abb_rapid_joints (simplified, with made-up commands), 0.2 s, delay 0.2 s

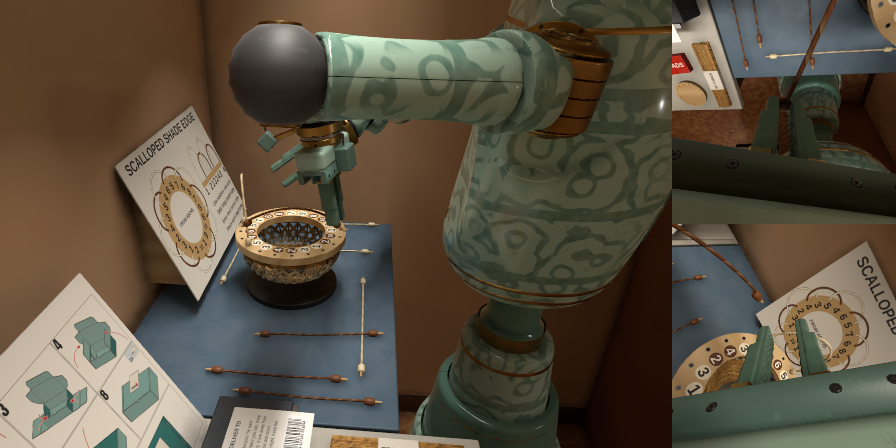R joints 55 27 -77 120 32 -71 16, 453 40 287, 65 56 -51, 68 -14 72, 24. L joints 101 43 -107 126 128 -95 105, 311 164 283, -20 0 -98, -5 -100 1, 12. Torso joints 448. Base. Camera 92 882 651, 26 -85 -46, -95 -30 3
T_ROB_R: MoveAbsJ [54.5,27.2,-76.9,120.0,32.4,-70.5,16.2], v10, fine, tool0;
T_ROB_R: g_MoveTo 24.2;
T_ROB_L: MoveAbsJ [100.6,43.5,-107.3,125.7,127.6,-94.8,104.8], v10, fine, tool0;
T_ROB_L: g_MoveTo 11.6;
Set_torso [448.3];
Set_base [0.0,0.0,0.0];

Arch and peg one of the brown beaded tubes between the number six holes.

T_ROB_R: MoveAbsJ [51.9,19.5,-79.9,125.6,20.5,-86.3,17.8], v200, fine, tool0;
T_ROB_R: g_MoveTo 64.2;
T_ROB_L: MoveAbsJ [106.7,45.3,-105.4,127.0,137.2,-102.0,95.9], v150, fine, tool0;
T_ROB_L: g_MoveTo 0.0;
